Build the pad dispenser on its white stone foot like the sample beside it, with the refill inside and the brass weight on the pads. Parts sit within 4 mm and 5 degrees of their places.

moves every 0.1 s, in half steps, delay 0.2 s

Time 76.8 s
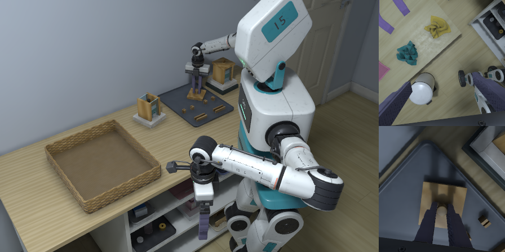C537 R516792716500600499597500474020e574692679 L513728437500600500492500600128e583667410

R480452480500488500500
R463446467500480500500
R449446453500472500500
R440448443500466500500
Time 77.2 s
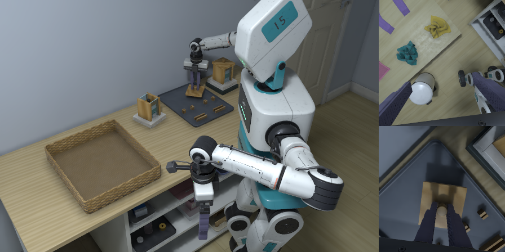C537 R513783713500600500598500481020e576691679 L513728437500600500492500600128e583667410

R434450438500464500500
R434450438500464500500
R432452438498464499500
R432452438498464499500
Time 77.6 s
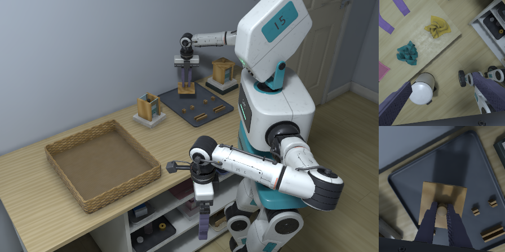C537 R499771700500600500600500507020e572692679 L513728437500600500492500600128e583667410

R432452438500462500500
R434454438500462500500
R432458438500462500500
R429464434500462500500e427512479
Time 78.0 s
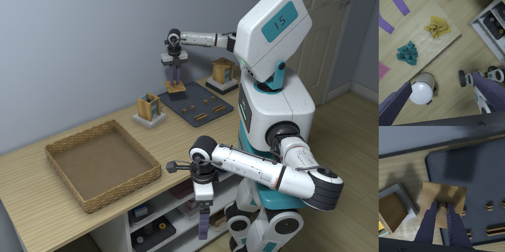C537 R484760686500600500593500536020e560697678 L513728437500600500492500600128e583667410

R427472434500462500500e423502473
R427480432500460500500e423504466
R427488434500460500500
R437498442499466502500
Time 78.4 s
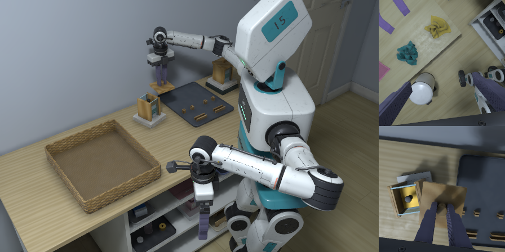C537 R468753672501600500579500562020e544700673 L513728437500600500492500600128e583666410

R449508453501472503500
R468516471501482503500
R484520485500490500500
R493518495
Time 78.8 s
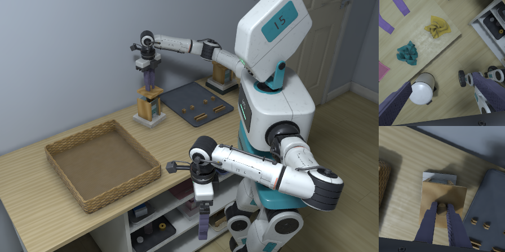C537 R455753660500600500561500579020e529701665 L513728437500600500492500600128e583666410

R499510497
hold
R500500500
hold
